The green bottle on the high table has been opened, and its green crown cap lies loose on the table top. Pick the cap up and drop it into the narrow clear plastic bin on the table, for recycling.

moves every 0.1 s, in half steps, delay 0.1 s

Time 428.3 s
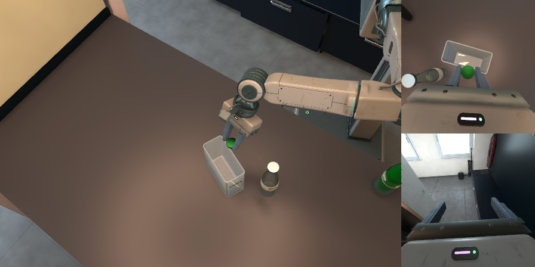C563 R594668660429541558562495579110e704695654 L501743361471590467436507577033e605683357

hold
L494500488
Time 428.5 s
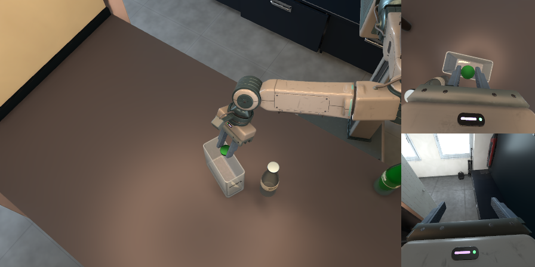C563 R594668660429541558562495579110e704695654 L497743356469589468440508580033e603682358

hold
hold
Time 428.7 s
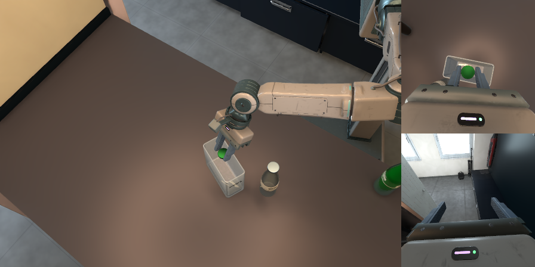C563 R594668660429541558562495579110e704695654 L496744354468589467442509581033e603682359

hold
hold
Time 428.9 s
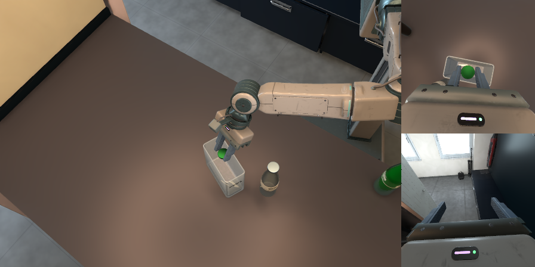C563 R594668660429541558562495579110e704695654 L496744354468589467442509581033e603682359

L502526494
L503552490
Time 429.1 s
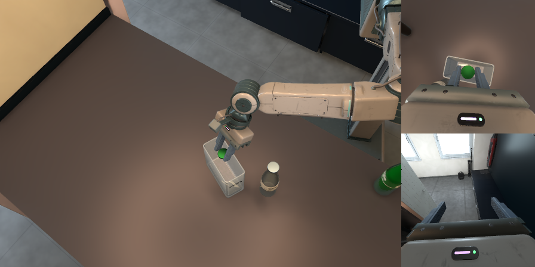C563 R594668660429541558562495579110e704695654 L496744354468589467442509581033e603682359

L503572490
L503574492502500501527
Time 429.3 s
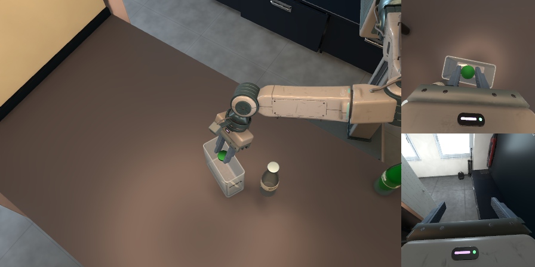C563 R594668661429541558562496579110e704695654 L496748354468589467442509581033e602683358

L502552497
hold
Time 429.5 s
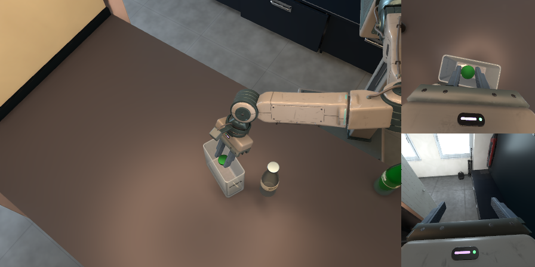C563 R594668660429541558562495579110e704695654 L496754353468589468442508581033e602687357

hold
hold
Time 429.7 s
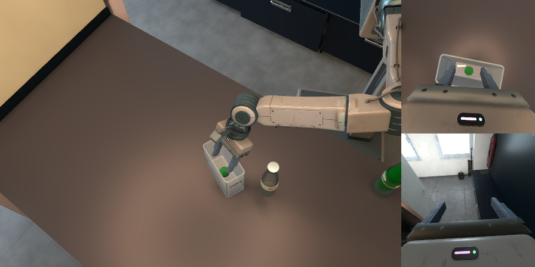C563 R594668660430541558562495579110e704695654 L496756353468589468442508581060e602689356

hold
L504494501
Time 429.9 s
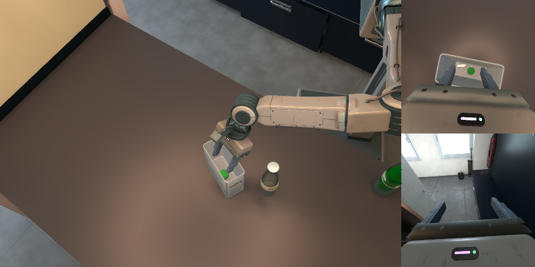C563 R594668660430541558562495579110e704695654 L496756353467589468442508581060e602689356

L503478500
L503454500
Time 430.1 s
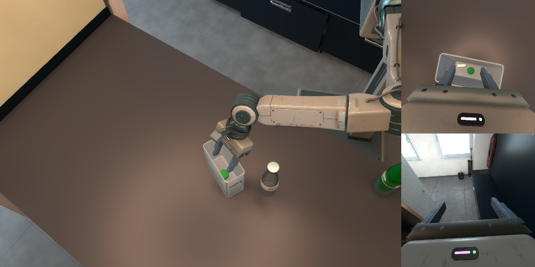C563 R594668660429541558562495579110e704695654 L496756353468589468442508581060e602689356

L506418502
L513388509
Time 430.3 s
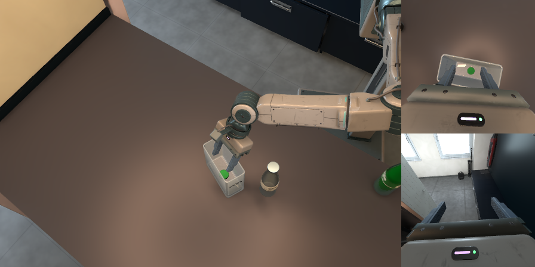C563 R594668660430541558562495579110e704695654 L496753353468589468442508581060e602689356

L525372523
L539374538
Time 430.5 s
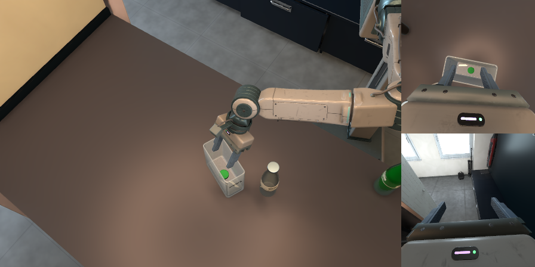C563 R594668660430541558562495579110e704695654 L497745354468589468442508581060e603685357

L546396543
L544424541
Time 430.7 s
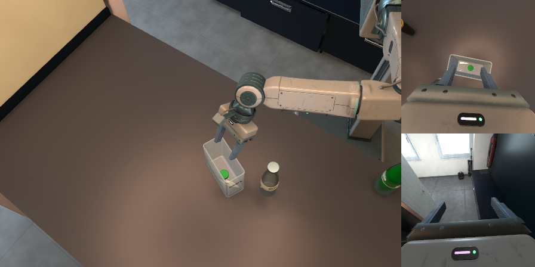C563 R594668660430541558562495579110e704695654 L500735357467589468442508581060e606682358

L532454528
hold
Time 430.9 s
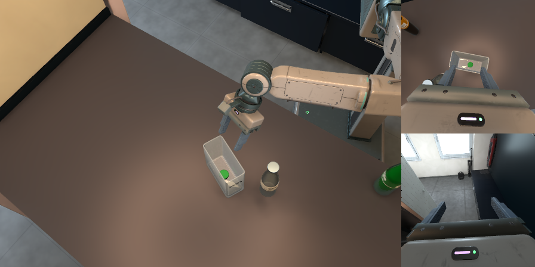C563 R594668661429541558562496579110e704695654 L503729360467589468442508581060e609680358

hold
hold
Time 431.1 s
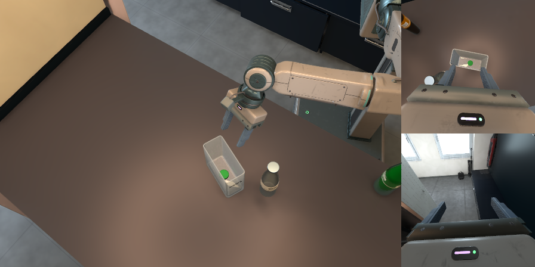C563 R594668660429541558562495579110e704695654 L504728361467589468442508581060e610679358

hold
hold
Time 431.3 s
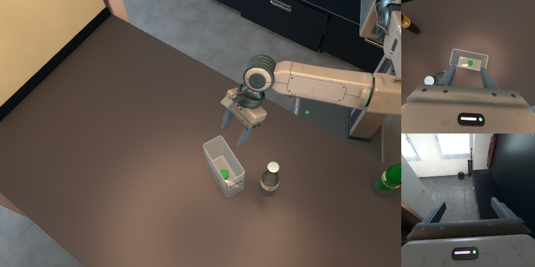C563 R594668660430541558562495579110e704695653 L504728361468589468442508581060e610679358

hold
hold
hold
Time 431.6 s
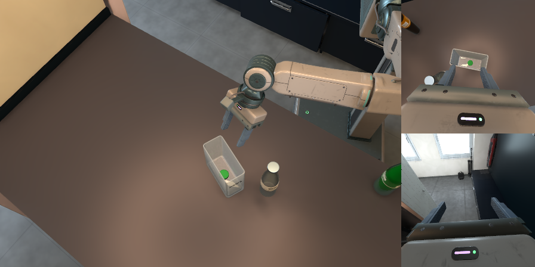C563 R594668660430541558562495579110e704695654 L504728361468589468442508581060e610679358

L504498501
hold
hold
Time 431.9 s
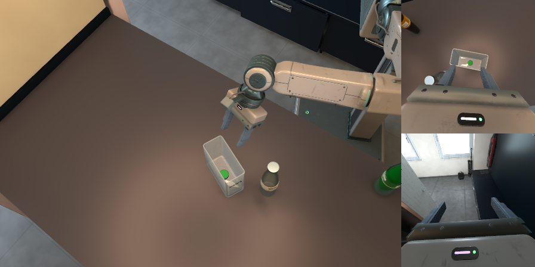C563 R594668660429541558562495579110e704695654 L504728361468589468442508581060e610679358

hold
hold
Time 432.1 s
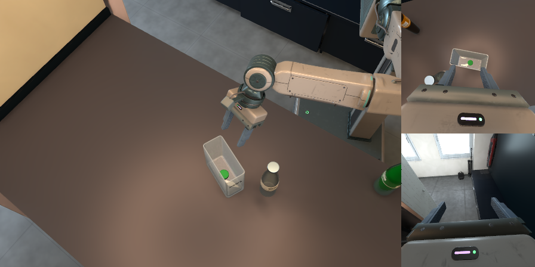C563 R594668660430541558562495579110e704695654 L504728361468589468442508581060e610679357

L502496501
hold
hold
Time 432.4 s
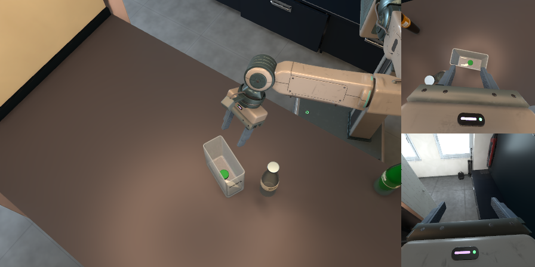C563 R594668660429541558562495579110e704695654 L505728361468589468442508581060e610679357

hold
hold
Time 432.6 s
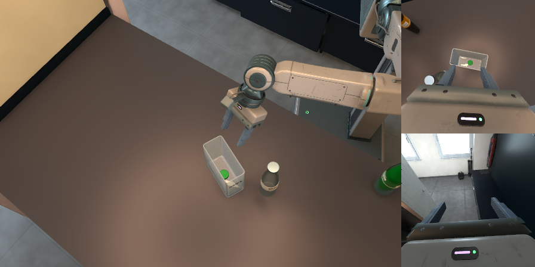C563 R594668660429541558562495579110e704695654 L504728361468589468442508581060e610679358

hold
hold
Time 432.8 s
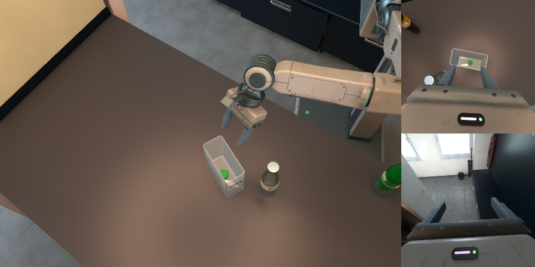C563 R594668660429541558562495579110e704695654 L504728361468589468442508581060e610679358

hold
hold
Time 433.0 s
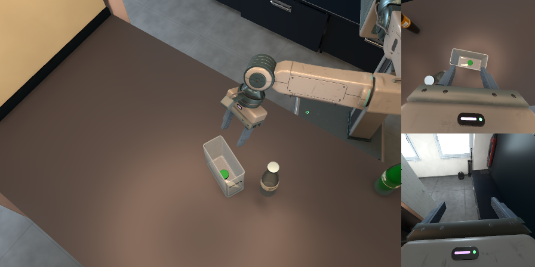C563 R594668660429541558562495579110e704695654 L504728361468589468442508581060e610679358

hold
hold
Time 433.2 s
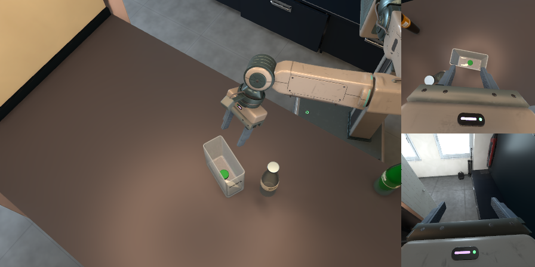C563 R594668660429541558562495579110e704695654 L504728361468589468442508581060e610679358

done
